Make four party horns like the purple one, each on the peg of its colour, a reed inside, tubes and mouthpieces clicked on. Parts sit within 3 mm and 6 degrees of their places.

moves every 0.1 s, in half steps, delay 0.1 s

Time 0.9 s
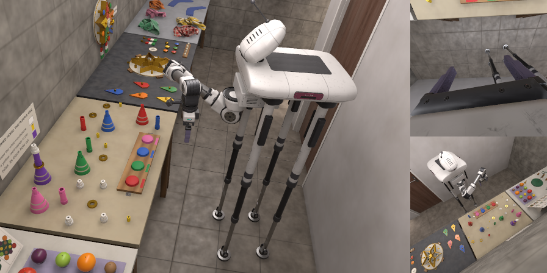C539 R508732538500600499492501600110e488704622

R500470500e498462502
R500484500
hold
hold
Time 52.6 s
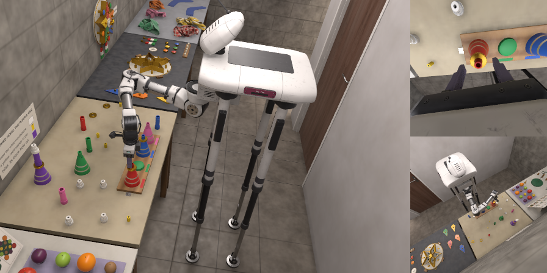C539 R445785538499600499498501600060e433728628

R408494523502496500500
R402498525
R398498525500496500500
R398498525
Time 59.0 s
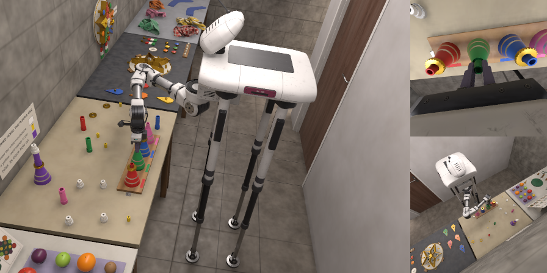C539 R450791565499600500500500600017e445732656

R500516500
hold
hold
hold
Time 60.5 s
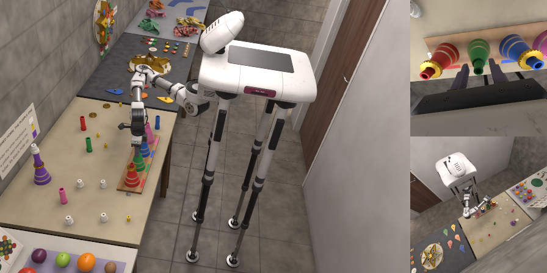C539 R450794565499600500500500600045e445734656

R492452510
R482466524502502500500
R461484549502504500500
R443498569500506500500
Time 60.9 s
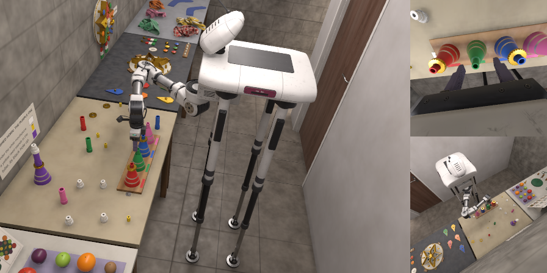C539 R447785569499600500501500600064e447729658

R435510581500508500500
R433516585500508500500
R431520585500506500500
R431522583500506500500
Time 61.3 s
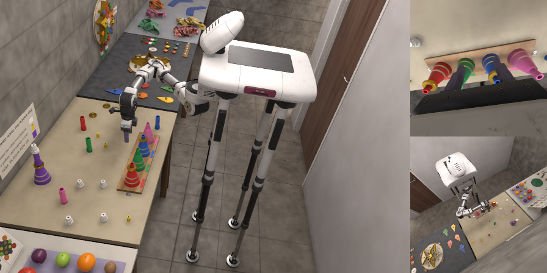C539 R433787586499600500507500600064e459732672

R431524583502506502500e544522537
R433526583502508502500
R433526583500508500500
R431524583500506500500
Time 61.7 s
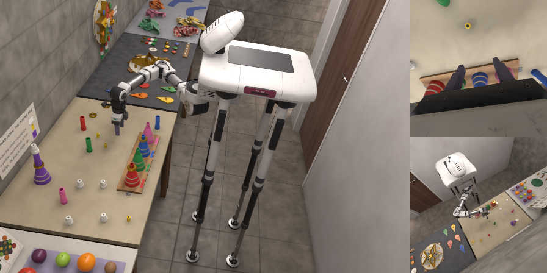C539 R419792605499600500512500599064e469736680

R431524583500506502500
R433526583502508502500
R431524583502508502500
R431524583500506500500
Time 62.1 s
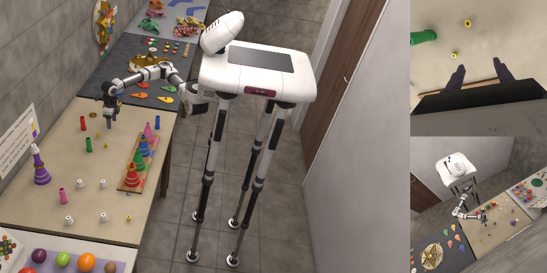C539 R405797623499600500517500599064e473739683

R431526583500506500500
R431524583502508502500
R431524583502508502500
R431524581500506502500
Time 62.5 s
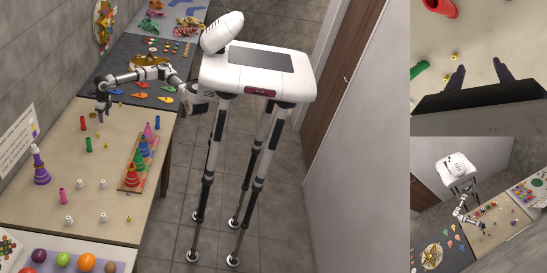C539 R392802639500600500521500598064e472741682

R431524581500506502500
R431524581500508502500
R435524577502508500500
R439522569502506500500
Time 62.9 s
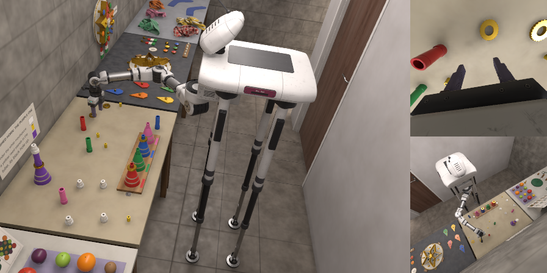C539 R376808659500600500527500596064e466744678

R451520553
R466520538500502502500
R482520518
R492520504
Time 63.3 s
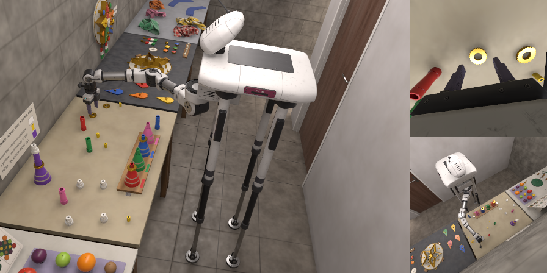C539 R368813670500600500529500596064e458746671

R496514498
hold
hold
hold
R500514500
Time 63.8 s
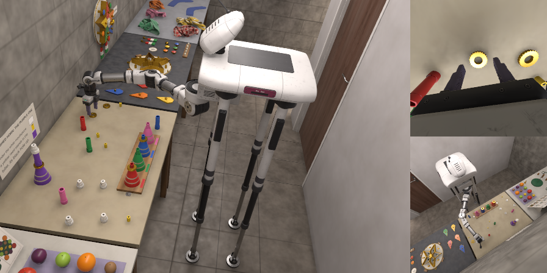C539 R367815670500600500529500596064e457747670

R500526500
R500530500
R500524500500502500460
R500516500500500500460
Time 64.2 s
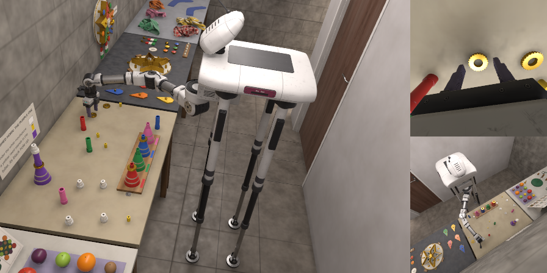C539 R367819670500600500529500596064e457749669

R500510500500500500460
R500506500
hold
R500500498500500500460
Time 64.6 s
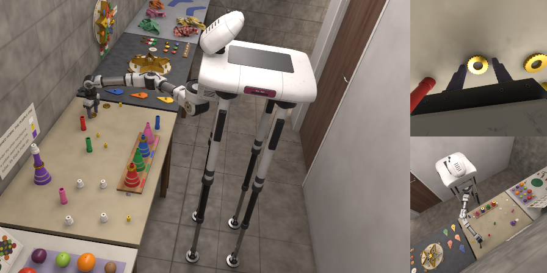C539 R367822670500600500530500595052e457751669

R500500498500500500490
R500500500500500500490
R500500500500500500490
hold
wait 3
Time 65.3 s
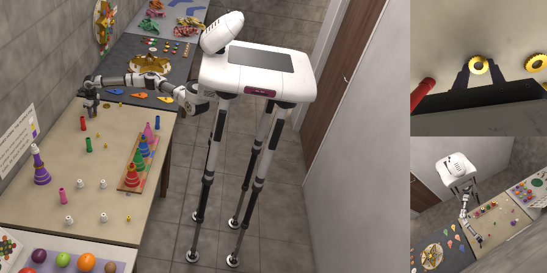C539 R367822670500600500530500595042e457751669

R500480500
R504460496
R518458476e524486522
R537466452500498500500
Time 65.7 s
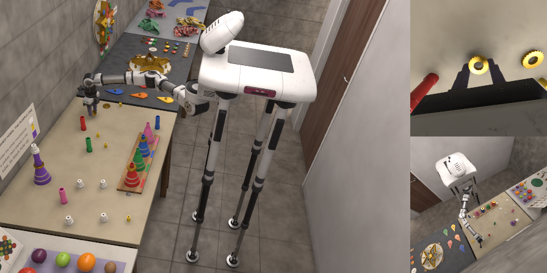C539 R368817669500600500530500595042e457749670

R551472431
R559470421
R563470415500498500500
R563470413
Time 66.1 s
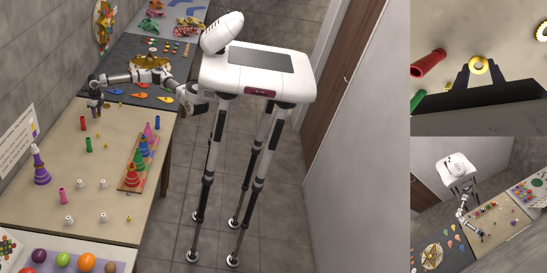C539 R378810654499600501529499596042e465746677

R565472413498498498500
R565472413498498498500
R563472413498498498500
R563470413498498498500e506492504
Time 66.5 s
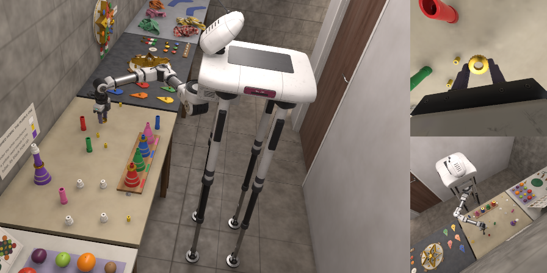C539 R392804636498600501527500596042e471743681

R563470413500498498500e496492498
R563472413500498498500e492488496
R563472413e486488492
R563470413498498498500e482490490
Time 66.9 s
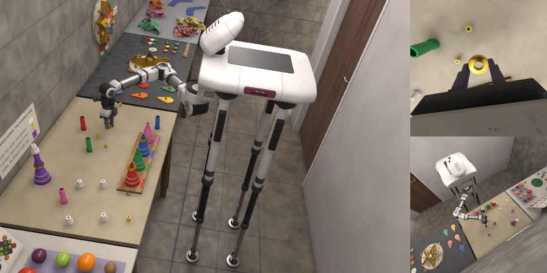C539 R403799619499600501526499597042e471740681

R565472413498496500500
R563472413
R563472415500498498500
R563470413500498498500
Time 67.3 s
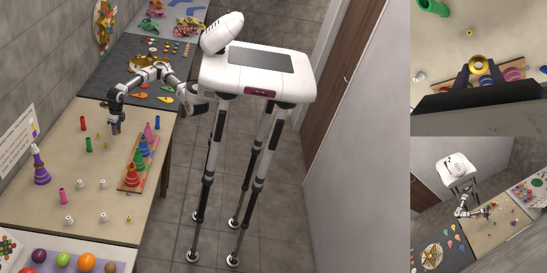C539 R417793601498600500524500597042e466737678

R563472413
R563472415500498500500
R561472419
R557474423498498498500
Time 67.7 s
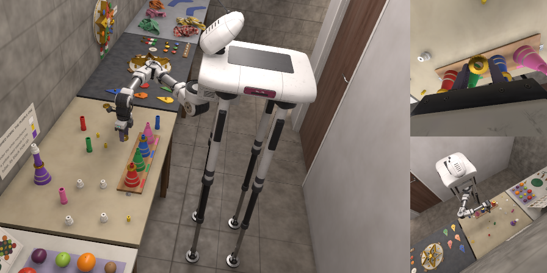C539 R432786580498600501522500597042e456733669

R549482437498498498500
R539490453
R530500472
R522508488
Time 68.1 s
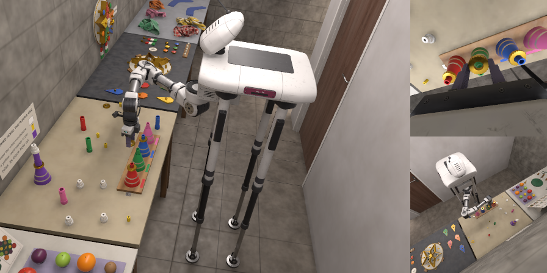C539 R442782567499600500522500598042e447729658

R512508498
R504504500500498500500
hold
hold
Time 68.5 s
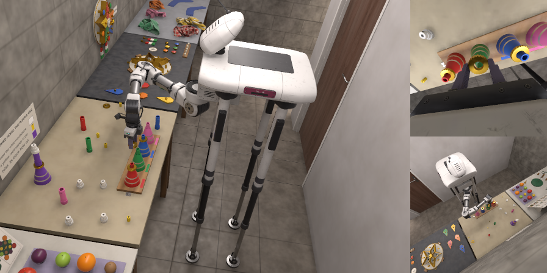C539 R444783566499600500521500598042e447729657

hold
R514502498
R528506494
R530508494
R524510494
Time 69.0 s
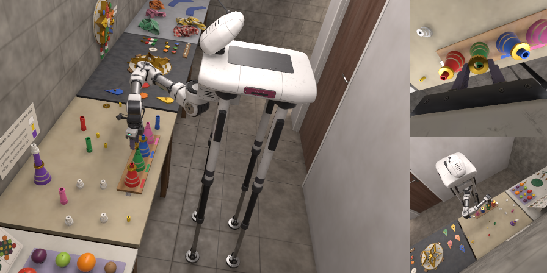C539 R447784566499600500521500598042e446729657

R516512496
R508514498
R502514500
R500512500
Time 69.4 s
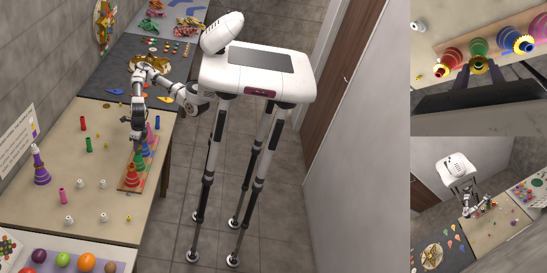C539 R451787565499600500521500598042e445730656

hold
hold
hold
R500512500
